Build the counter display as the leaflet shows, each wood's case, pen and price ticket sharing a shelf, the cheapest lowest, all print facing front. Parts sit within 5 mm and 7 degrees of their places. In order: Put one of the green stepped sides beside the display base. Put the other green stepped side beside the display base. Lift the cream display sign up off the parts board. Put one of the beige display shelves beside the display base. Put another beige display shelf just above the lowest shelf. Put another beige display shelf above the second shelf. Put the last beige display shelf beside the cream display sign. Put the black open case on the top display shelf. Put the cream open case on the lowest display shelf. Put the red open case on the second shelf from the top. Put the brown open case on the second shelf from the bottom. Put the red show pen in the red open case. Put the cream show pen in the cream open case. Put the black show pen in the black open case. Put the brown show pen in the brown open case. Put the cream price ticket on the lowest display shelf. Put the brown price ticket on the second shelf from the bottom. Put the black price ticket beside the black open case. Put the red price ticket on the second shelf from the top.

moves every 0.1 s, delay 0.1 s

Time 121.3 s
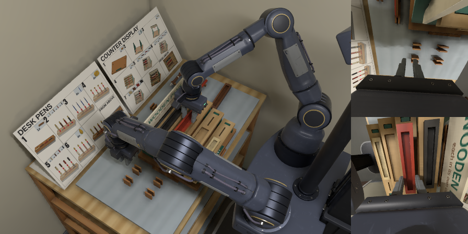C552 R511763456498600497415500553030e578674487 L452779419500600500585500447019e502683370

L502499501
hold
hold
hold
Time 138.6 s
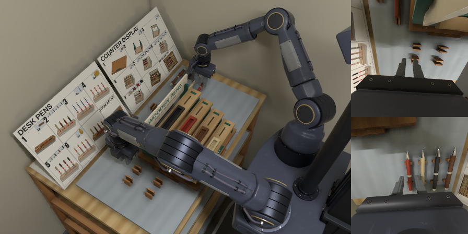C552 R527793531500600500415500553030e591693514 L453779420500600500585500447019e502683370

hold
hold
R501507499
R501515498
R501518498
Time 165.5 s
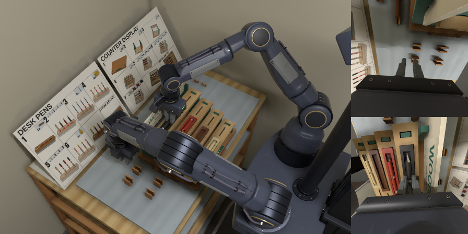C552 R494763456500600500415500553012e565683481 L453779420500600500585500447019e502683370

hold
hold
hold
hold
R502485501
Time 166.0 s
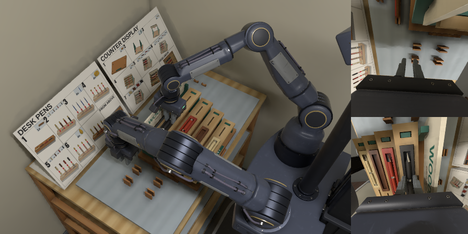C552 R494763456500600500415500553018e565683481 L453779420500600500585500447019e502683370

R505473505500500500503
R517471517
R531481530500500500504e531485521
R540492540
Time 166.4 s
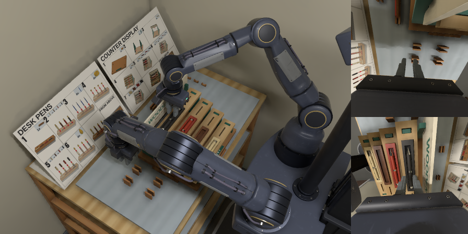C552 R498755460500600500415500553018e569679482 L453779420500600500585500447019e502683370

R542502543500500500506
R541508544
R539508546
R534509550
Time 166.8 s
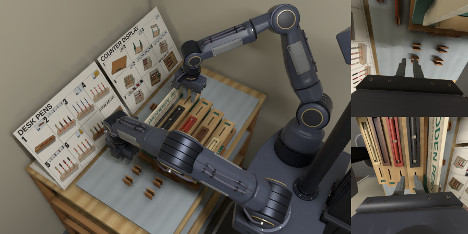C552 R514756478500600500415500553024e585673492 L453779420500600500585500447019e502683370

R527509552500500500504
R518510556
R509510557
R499511559
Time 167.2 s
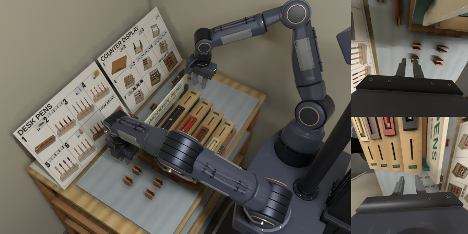C552 R523760500500600500415500553028e596673498 L453779420500600500585500447019e502683370

R490510557
R481509555
R474509551
R470511549
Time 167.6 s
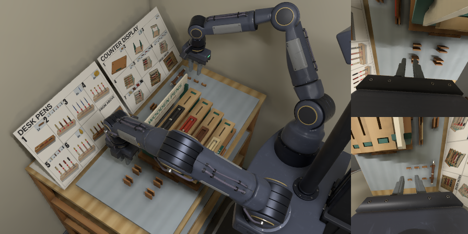C552 R517764523500600499415500553028e592681505 L453779420500600500585500447019e502683370

R468515547
R470524544
R474534536
R482545525
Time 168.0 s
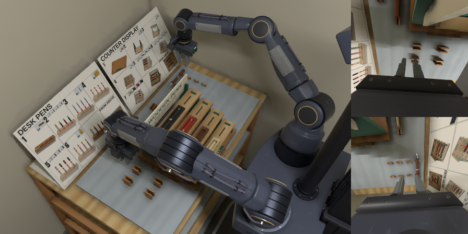C552 R505772542500600499415501553028e577699510 L453779420500600500585500447019e502683370

R489550515
R495544507
R498532502
R500516499
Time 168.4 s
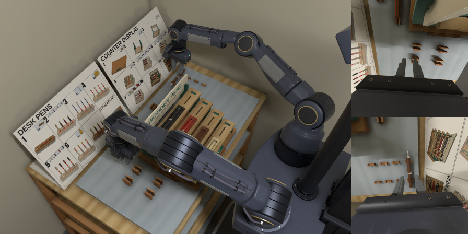C552 R500790549500600500415500553028e568716510 L453779420500600500585500447019e502683370

R501505498
hold
hold
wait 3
R501498498
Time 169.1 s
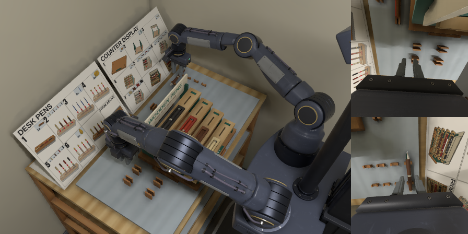C552 R500793548500600500415500553028e568718510 L453779420500600500585500447019e502683370

hold
hold
hold
R501508498
R500516498
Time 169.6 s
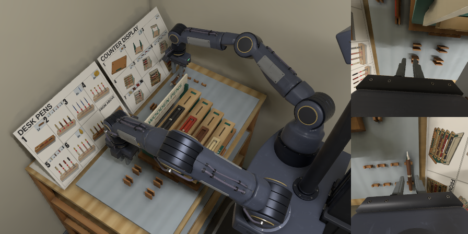C552 R500793548500600500415500553028e568717510 L453779420500600500585500447019e502683370

R501518498
R501513499
R501507499500500500500
hold
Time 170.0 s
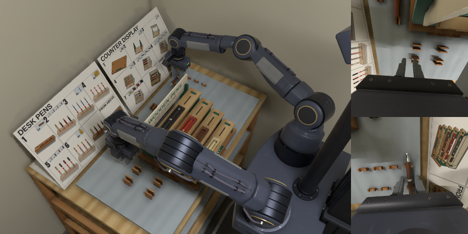C552 R500799548500600500415500553028e567721511 L453779420500600500585500447019e502683370

hold
R501498499500500500472
hold
hold
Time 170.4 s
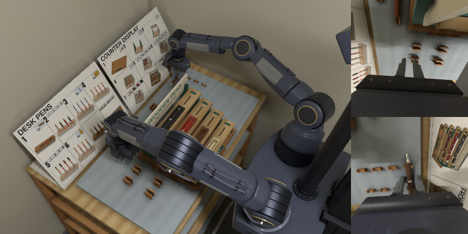C552 R500800548500600500415500553028e567721511 L453779420500600500585500447019e502683370

hold
hold
hold
hold
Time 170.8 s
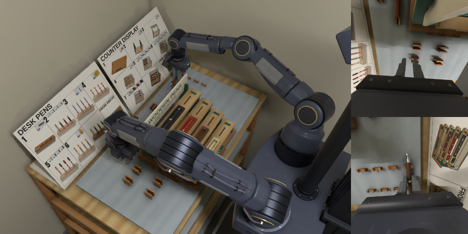C552 R500800548500600500415500553012e567721510 L453779420500600500585500447019e502683370

hold
R505488499e506495503
R509475497
R517460495
R524453491
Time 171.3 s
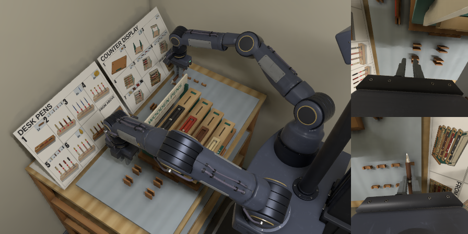C552 R502794547500600500415500553012e569718512 L453779420500600500585500447019e502683370

R528449487
R529451482
R530453474
R530458466
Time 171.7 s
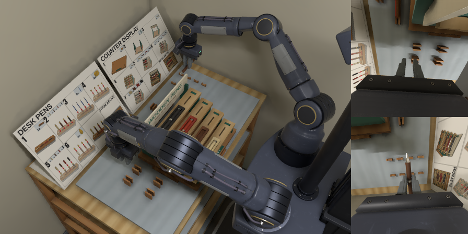C552 R513774542500600500415499553012e582698512 L453779420500600500585500447019e502683370

R528466459
R525473453
R521480448e523472484
R516485445e518477484
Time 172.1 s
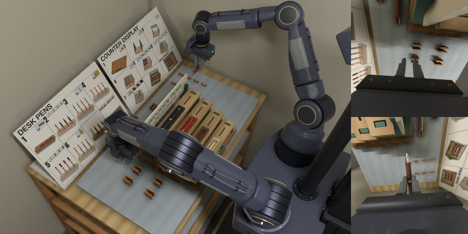C552 R524761525500600501415499553012e596681506 L453779420500600500585500447019e502683370

R510490442e510482484
R505495440
R501500438
R498503440
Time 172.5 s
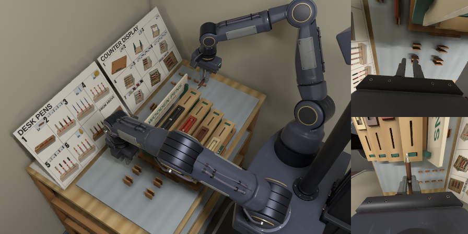C552 R528758501500600500415500553012e601672499 L453779420500600500585500447019e502683370

R494506441
R491508442
R489510442
R488511442
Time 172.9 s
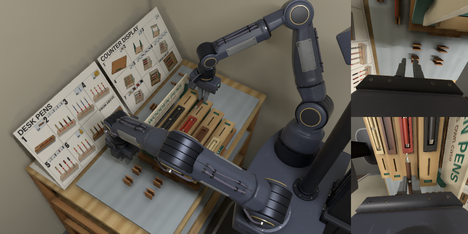C552 R525761477500600500415500553012e596670494 L453779420500600500585500447019e502683370

R489511443
R488511443
R489512445
R489513447e466510481
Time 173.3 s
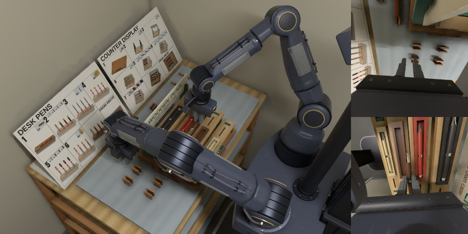C552 R520766454500600500415500553012e584671487 L453779420500600500585500447019e502683370

R494517465e474511488
R498519483
R500514496
R501505500
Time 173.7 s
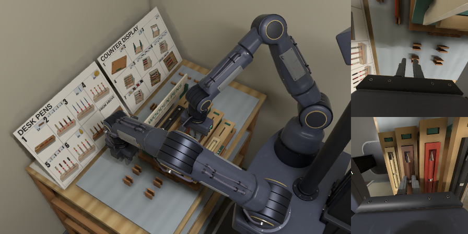C552 R517773441500600500415500553012e573675481 L453779420500600500585500447019e502683370

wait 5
R501500501
hold
hold
hold
